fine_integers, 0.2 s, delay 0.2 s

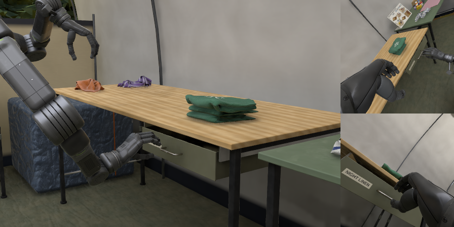R 536 -244 709, 94 0 -34, 34 0 94, 29, tips 15 25 124, 21 69 125, 4 70 125, -12 70 122, -27 72 109. L 415 42 1019, 7 -4 -100, -84 53 -9, 50, tips 15 -14 124, 21 -79 125, 4 -80 125, -13 -80 122, -27 -82 109. Base. Camera -121 -1343 1062, 55 82 -18, 83 -55 0
53567,-24434,70904,14606,14576,10201,2939,1456,2486,12447,2062,6899,12532,384,6952,12527,-1218,6977,12182,-2738,7165,10930,41490,4231,101862,-14985,27095,-1162,5028,1476,-1423,12421,2068,-7942,12532,372,-7961,12540,-1253,-7973,12168,-2731,-8203,10916,0,0,0

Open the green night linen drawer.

54461,-24353,70570,14608,14580,10196,2932,1467,2456,12453,2059,6917,12536,385,6887,12539,-1221,6973,12185,-2731,7151,10929,41512,4231,101849,-14982,27096,-1143,5012,1461,-1436,12421,2086,-8000,12538,374,-7977,12547,-1243,-8036,12134,-2731,-8206,10913,17,-11,0
